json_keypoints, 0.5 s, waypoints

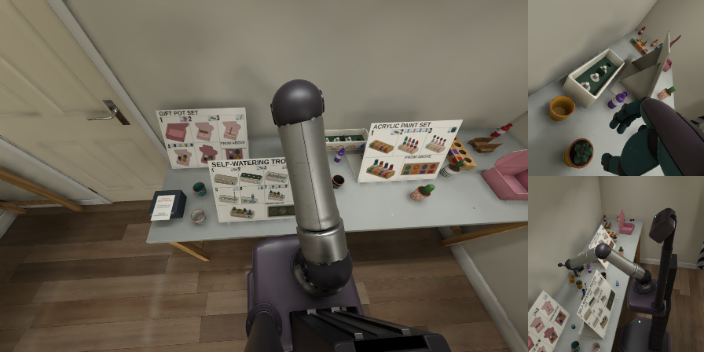R 615 -104 972, 0 -1 -100, 8 -100 1, 38, tips 15 21 124, 24 73 125, 6 73 125, -10 40 66, -21 39 60. Base. Camera 13 149 1589, 54 -4 -84, -6 -100 0
{"arm": {"points": [614.8, -102.4, 1091.5, 612.4, -74.9, 971.3, 616.9, -132.2, 971.8], "thumb": [14.7, 20.6, 124.4], "index": [23.5, 73.1, 125.2], "middle": [6.3, 73.1, 125.2], "ring": [-9.9, 40.1, 65.8], "little": [-21.4, 39.2, 59.5]}, "base": [0.0, 0.0, 0.000]}

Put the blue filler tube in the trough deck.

{"arm": {"points": [550.3, -10.1, 1088.5, 561.2, 16.9, 968.6, 540.1, -36.8, 968.4], "thumb": [14.8, 20.4, 124.4], "index": [23.5, 73.7, 125.2], "middle": [6.3, 73.2, 125.1], "ring": [-10.0, 39.8, 66.2], "little": [-21.4, 38.8, 59.6]}, "base": [-0.1, 0.4, 0.000]}
